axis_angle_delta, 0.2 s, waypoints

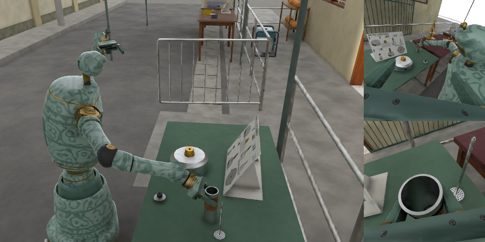R 599 -694 119, 73 -42 -54, -50 -87 0, 56. L 293 248 533, 24 -94 -24, -97 -24 -2, 110. Base. Camera 157 -1676 1048, 25 85 -46, 96 -28 0

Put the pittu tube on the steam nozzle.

right position: 0.0 0.6 1.0; rotation: 0.11 0.14 0.98 1.3; gripper: 4.6
left position: 0.0 0.0 0.0
base: 0.0 0.0 0.0
